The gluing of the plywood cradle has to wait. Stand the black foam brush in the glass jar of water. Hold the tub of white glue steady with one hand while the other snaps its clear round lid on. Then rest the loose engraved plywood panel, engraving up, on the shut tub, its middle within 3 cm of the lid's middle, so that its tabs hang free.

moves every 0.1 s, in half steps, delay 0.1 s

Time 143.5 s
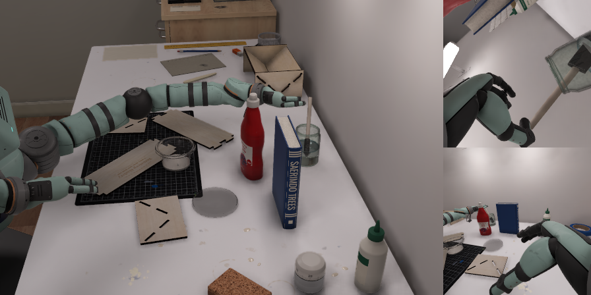C531 R424650461508563577599487501081t513490603i518589604m503590605e365669376 L554669591598515515481537591027t513488591i513433592m505463562e434671599

L448516516481498530500
L456518512480498532500
L461514509480498532500
L465510509479498530500
L469506506479498530500
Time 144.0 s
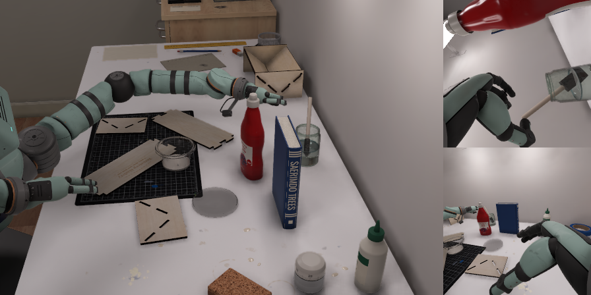C531 R424650461508563577599487500081t513490603i518589604m503590605e365669376 L541674595590543512467545583028t513489591i513433592m505463562e422663609

L472506501480498532500
L472504501480498532500
L472504503480498532500
L474504503480498532500
L474504503479498530500
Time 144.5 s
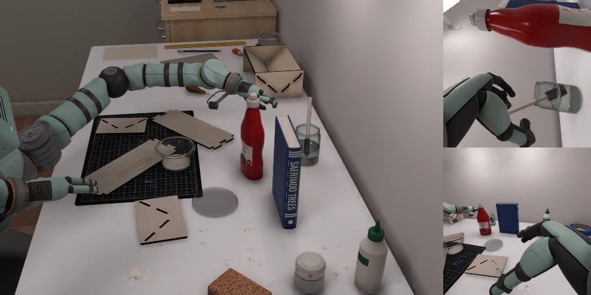C531 R424650461508563577599487500081t513490603i518589604m503590605e365669376 L533677596573569503452548573028t513489591i513433592m505463562e418661611

L474504503479498530500
L474504503479498530500
L474506501480498532500
L474506501480498532500
L474506503479498530500
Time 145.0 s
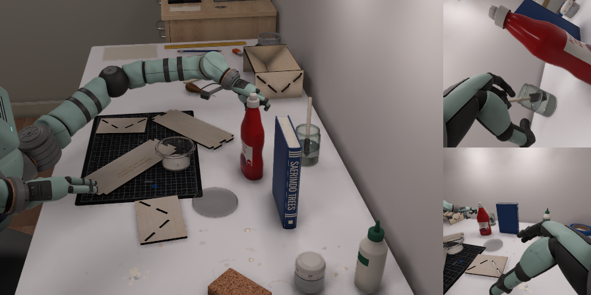C531 R424650461508563577599487500081t513490603i518589604m503590605e365669376 L526681597549586488436545563028t513489591i513433592m505463562e418660611

L472508503479498530500
L468510502479498530500
L464512501481498530500
L460512501482498532500
L455516498480498532500
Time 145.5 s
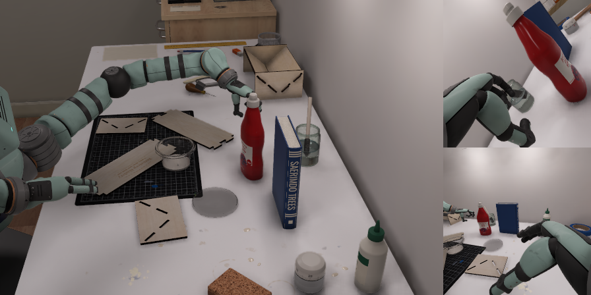C531 R424650461508563577599487500081t513490603i518589604m503590605e365669376 L517685597523593471423535553028t513489591i513433592m505463562e419661610

L451520497479498530500
L442522496479498530500
L434524496479498530500
L428528493481498530500
L421532492483498530500
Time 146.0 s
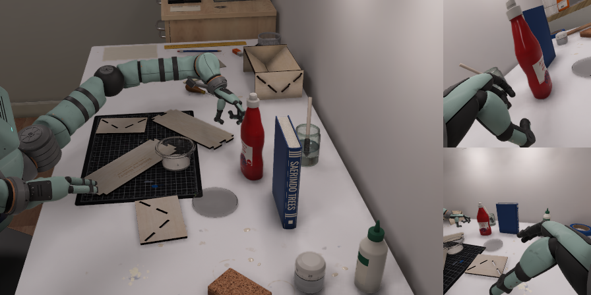C531 R424650461508563577599487500081t513490603i518589604m503590605e365669376 L502691596497588453413521545028t513489591i513433592m505463562e413661614

L419534491482498526500e452508525
L419534491484500523500
L421534490484500523500
L425530492486500521500
L442522493491500516500
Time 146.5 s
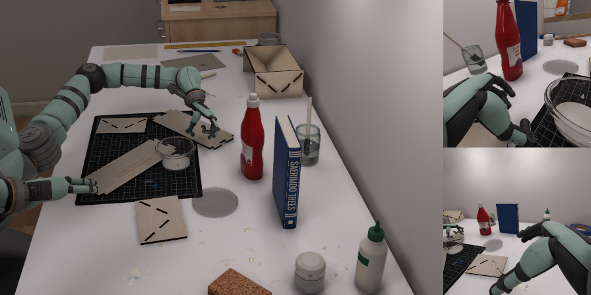C531 R424650461508563577599487500081t513490603i518589604m503590605e365669376 L480701594477576440409505541028t513489591i513433592m505463562e398662621

L462514495494500511500
L481504497
L494498499
hold
hold
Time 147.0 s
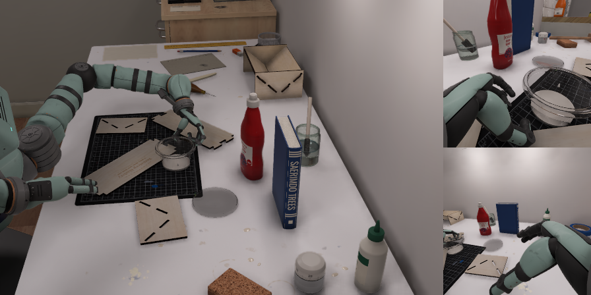C531 R424650461508563577599487500081t513490603i518589604m503590605e365669376 L471705593471571436409500541028t513489591i513433592m505463562e392662623

hold
hold
hold
L500496500
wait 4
R497496505505498505500
R496496513512498512500e504500501
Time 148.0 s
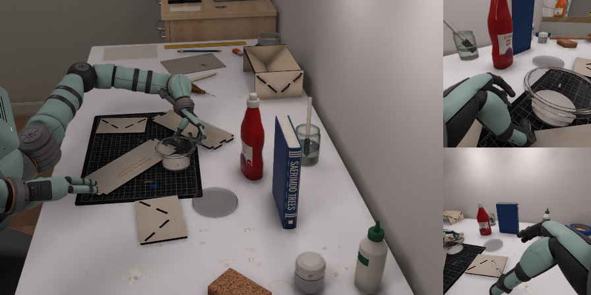C531 R424650461508563577599487500081t513490603i518589604m503590605e365669376 L472705593471571436409500541028t513489591i513433592m505463562e392662623

R495494519522500518500e507502503 L498496498
R493490526531500527500e513508506
R494486534540498537500e520508509
R495484540548498548500e525510512
R496480543554500559500e527512513
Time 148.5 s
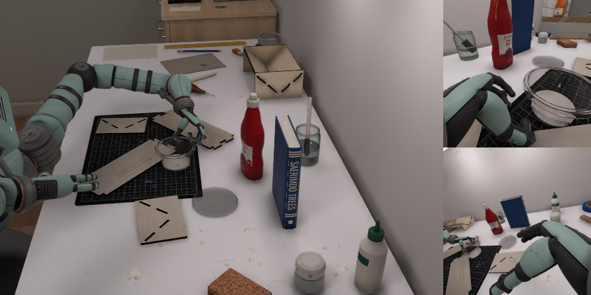C531 R423648468495543590600509501081t513490603i518589604m503590605e368670378 L472705593471571436409500541028t513489591i513433592m505463562e392662623

R498476545558500571500e530508517
R503472546562498580500e532510518
R508470545564498592500e535512522
R516472542564498604500e535512524
R522476541564496614500e538514528
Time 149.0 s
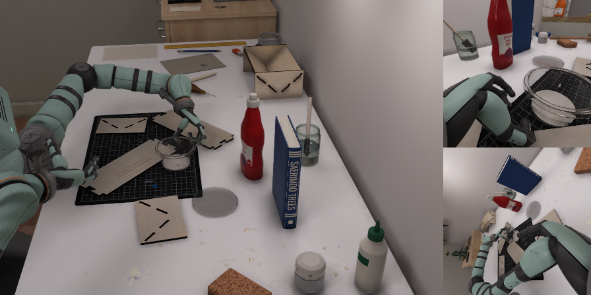C531 R424640481486479597570567524081t513490603i518589604m503590605e376672382 L472705593471571436409500541028t513489591i513433592m505463562e392662623

R532480541562494625500e540516531
R540488541560492635500e539514533
R546500540559490642500e537514534 Le506506501
R550512541556488646500
R551524543552484651500
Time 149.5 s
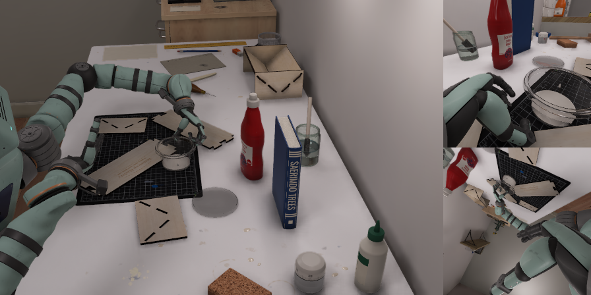C531 R436635492540440569472564571081t513490603i518589604m503590605e386674391 L472705593471571436409500541028t513489591i513433592m505463562e392662623

R550536548553482653500
R546546550551484653500
R542554551548484650500
R536558552547486646500
R530562551547490642500
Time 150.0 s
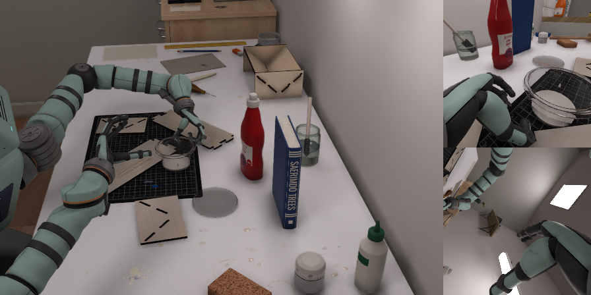C531 R452649506577506564448447567081t513490603i518589604m503590605e395677402 L472705593471571436409500541028t513489591i513433592m505463562e392663623

R526564550546494636500e524512542
R521566547542498628500
R516564544541504621500
R512562541537508611500e517508537
R509562535533510600500e514502534
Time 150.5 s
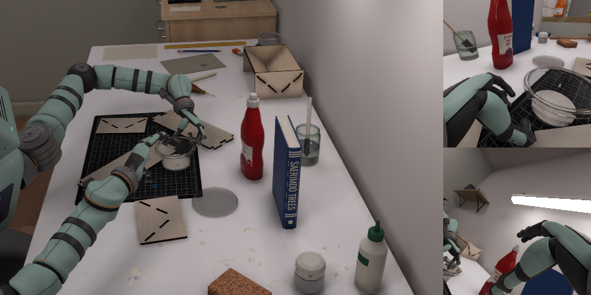C531 R459669520532549581547418532081t513490603i518589604m503590605e402680413 L472705593471571436409500541028t513489591i513433592m505463562e392663623

R507558529527512589500e512504532
R505552526523514579500e509504529
R502546520521514567500e507502525
R499540516514514554500e506502521
R498530511510512541500e505500517
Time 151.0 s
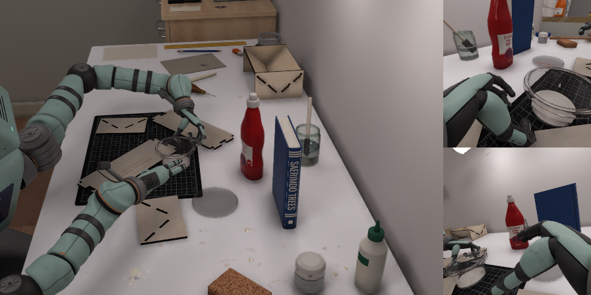C531 R461686529503540592597476508081t513490603i518589604m503590605e405681421 L472705593471571436409500541028t513489591i513433592m505463562e392663623

R497522507507510529500e505500513
R497512505505506517500
hold
hold
R498496498500500500500
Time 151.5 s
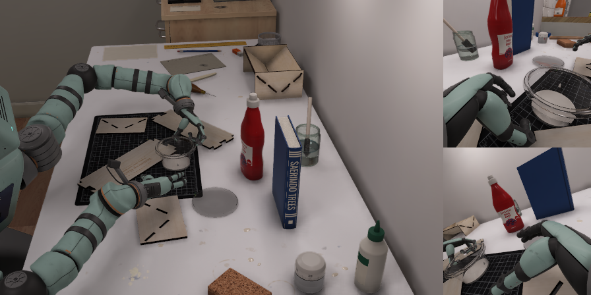C531 R461691532500534594600500500081t513490603i518589604m503590605e406682424 L472705593471571436409500541028t513489591i513433592m505463562e392663623

hold
Ri500501500
Rt500496499i500505498m500502499
Rt500489494i500512493m500509495
Rt499483490i500516490m500514491
Rt499484488i500516489m500516489
Rt499489490i500514489m500513490
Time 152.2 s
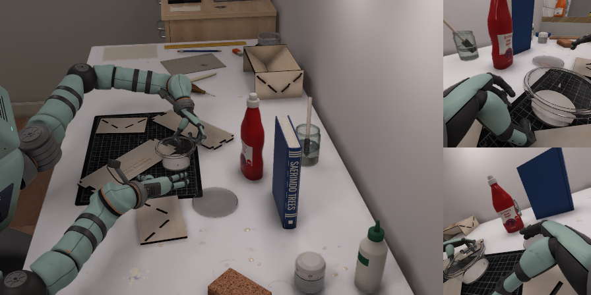C531 R461691531500534594600500500081t512477597i518600599m503600599e406682424 L472705593471571436409500541028t513489591i513433592m505463562e392663623

Ri500511490m500509493
Rt501497497i500507493
Ri500504495
Ri500503496
Ri500503496
Ri501503496
Ri501502496
